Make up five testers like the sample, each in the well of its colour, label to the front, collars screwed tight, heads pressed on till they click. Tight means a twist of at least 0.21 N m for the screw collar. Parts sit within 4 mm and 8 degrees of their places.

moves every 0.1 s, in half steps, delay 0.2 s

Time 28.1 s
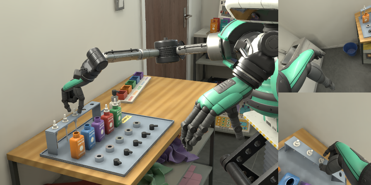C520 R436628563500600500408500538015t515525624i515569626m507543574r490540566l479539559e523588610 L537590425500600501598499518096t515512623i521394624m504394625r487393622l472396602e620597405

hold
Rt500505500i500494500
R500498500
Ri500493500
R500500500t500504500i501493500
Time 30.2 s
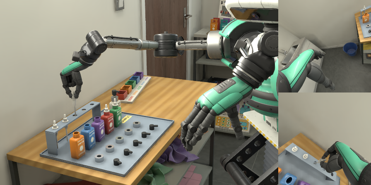C520 R436610563500600500408500538001t514533624i516555626m507543567r490540560l479540554e522581609 L537590425500600501598500518096t515512623i521394624m504394625r487393622l472396602e620597405

R580490474t503514496m500501498r500501498l500501498
R578520474
R558538482
R532540490m500501499r500502499
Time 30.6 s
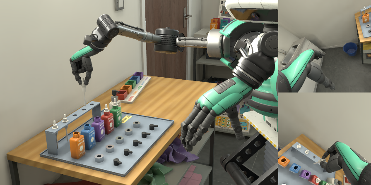C520 R449600558499600500408499538001t515533624i516555626m507544565r490541557l478541552e524578613 L537590425500600501598499518096t515512623i521394624m504394625r487393622l472396602e620597405

R513526496e504502509
Re502496502
hold
hold
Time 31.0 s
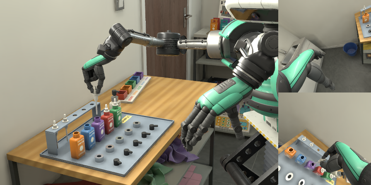C520 R457607556500600500408500538002t515533624i516555626m507545563r490543556l478542551e525582616 L537590425500600501598499518096t515512623i521394624m504394625r487393622l472396602e620597405

hold
R500502500
R500502500
R500502500
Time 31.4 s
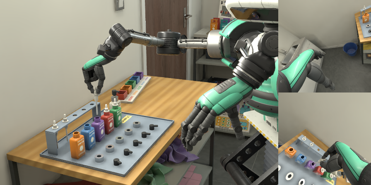C520 R457606556500600500408500538002t515533624i516555626m507545563r490543556l478542551e525581616 L537590425500600501598499518096t515512623i521394624m504394625r487393622l472396602e620597405

hold
hold
hold
R499516504500498500500
R497534506
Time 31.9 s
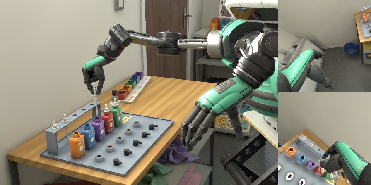C520 R457607556500600500408500538002t515533624i516555626m507545563r490543556l478542551e525582616 L537590425500600501598499518096t515512623i521394624m504394625r487393622l472396602e620597405

R497548506
R500554502
R502554498
R501548496
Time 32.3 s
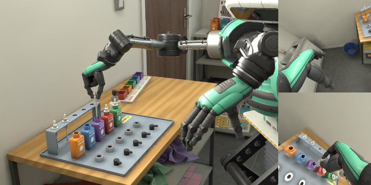C520 R457613557500600500407500538002t515533624i516555626m507545563r490543556l478542551e526584617 L537590425500600501598499518096t515512623i521394624m504394625r487393622l472396602e620597405

R500542498
R500536498
R502532498
R500528498
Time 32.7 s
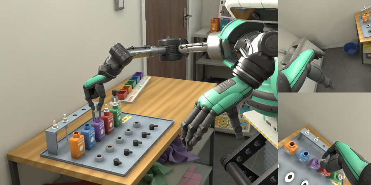C520 R457624556500600500407500538002t515533624i516555626m507545563r490543556l478542551e527589618 L537590425500600501598499518096t515512623i521394624m504394625r487393622l472396602e620597405

R500518500
hold
hold
R500500500t501507498i501493498
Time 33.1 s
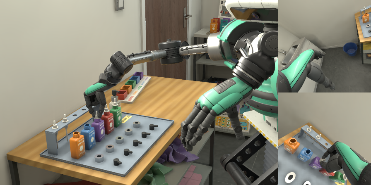C520 R457630556500600500407500538002t515533624i516555626m507545563r490543556l478542551e528591618 L537590425500600501598499518096t515512623i521394624m504394625r487393622l472396602e620597405

R500498500t500499500i500499500
Ri500501500e499492504
R500496500t500498500i500501500
R500484500t500498500i500502500
R498466500t500498500i499503500
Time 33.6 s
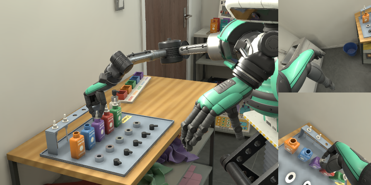C520 R457629556500600500407500538004t515532624i516557626m507545563r490543556l478542551e528590618 L537590425500600501598499518096t515512623i521394624m504394625r487393622l472396602e620597405

R492448499t500492500i499511499m500498503r500499504l500499503
R480440496t500494500m500499504
R455444490t500497500m500499507r500498507l501498506
R435458486i500503500m499500504
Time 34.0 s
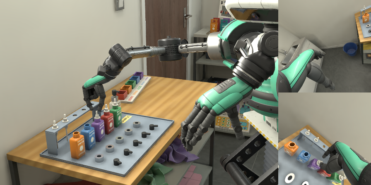C520 R456621556500600500407500538012t515527624i515563625m507544564r490542558l478541552e527588617 L537590425500600501598500518096t515512623i521394624m504394625r487393622l472396602e620597405

R424474482r499500503l500500503
R420486481m500500502r500500502l500500502
R426510484m500500502r500500502l500500502e481486439
R439530487m500500502r500499503
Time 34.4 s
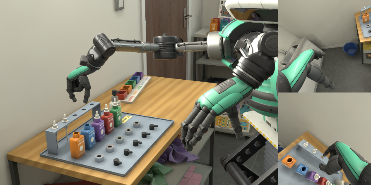C520 R442614552501600500407501538016t515525624i515569625m506544569r490541563l478540557e522584608 L537590425500600501598499518096t515512623i521394624m504394625r487393622l472396602e620597405

R461538493502502502500m500500502r500500502
R478534496m500500502r500499501
R490522500m500500502
Rm500500502
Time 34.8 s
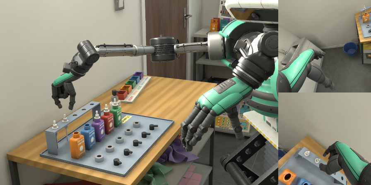C520 R431619550501600500408501538015t515525624i515569625m506544572r490541566l478539559e519582596 L537590425500600501598499518096t515512623i521394624m504394625r487393622l472396602e620597405

hold
hold
hold
hold
R500498500
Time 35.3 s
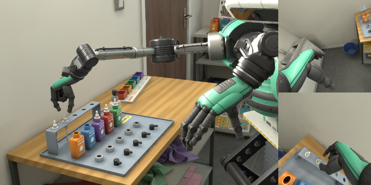C520 R430621550500600500408500538015t515525624i515569625m506543574r490540566l478539559e519584595 L537590425500600501598499518096t515512623i521394624m504394625r487393622l472396602e620597405

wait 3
R502514500
R502530498
R500540500
R498536500
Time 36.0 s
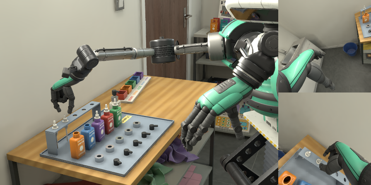C520 R430623550500600500408500538015t515525624i515569625m506543574r490540566l478539559e519584595 L537590425500600501598499518096t515512623i521394624m504394625r487393622l472396602e620597405

R500522500
hold
hold
hold
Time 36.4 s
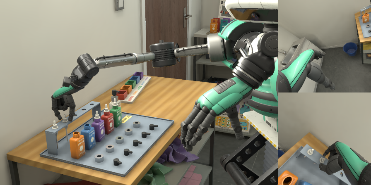C520 R430629550500600500408500538015t515525624i515569625m506543574r490540566l478539559e519587595 L537590425500600501598499518096t515512623i521394624m504394625r487393622l472396602e620597405

Rt501503500i500498500
Rt501505500i500496500
Rt500505500i500496500
Rt500504500i500496500
Rt500504500i500496500
Ri500496500
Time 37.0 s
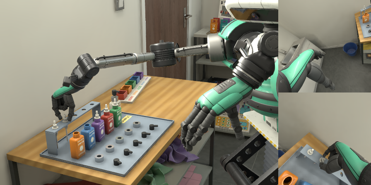C520 R430629550500600500408500538010t515530624i515566625m506543574r490540566l478539559e519587595 L537590425500600501598499518096t515512623i521394624m504394625r487393622l472396602e620597405

R500500500t500504500i500495500
Rt499504500i500495500
Rt500504500i501495500
Rt500502499i500497499
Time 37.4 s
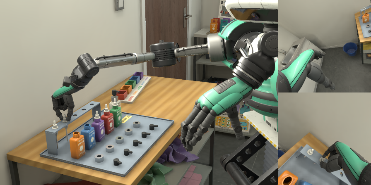C520 R430629550500600500408500538003t515534624i516561625m506543574r490540566l478539559e519587595 L537590425500600501598499518096t515512623i521394624m504394625r487393622l472396602e620597405

Rt501506498i501493498m500500499r500501498l501500499
R500498500t501511496i502489496m500500497r500500497l501500497
R500482500t501512496i502488496
R500458500t501513496i502488496m500500497r500500497
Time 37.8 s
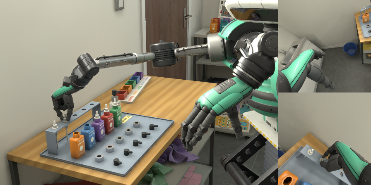C520 R430629550500600500408500538001t515535624i516559626m506544574r490540566l479539559e519587595 L537590425500600501598499518096t515512623i521394624m504394625r487393622l472396602e620597405

R502430500m500500497r500500497l500500498
R502408500t502513496m500500497l500500498e496456497
R507398497i502488495m500500497r500500497l500501498e498450498
R518402493
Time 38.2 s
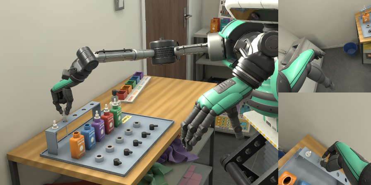C520 R430621550500600500408500538000t515536624i516558625m507544570r490540562l479540556e519584595 L537590425500600501598499518096t515512623i521394624m504394625r487393622l472396602e620597405

R542424481m500500497r500501497l500501498
R567452470i502487496m500500497l500501498
R578490466t502514495m500500497r500501498
R575520467i502487495m500500497l500501498
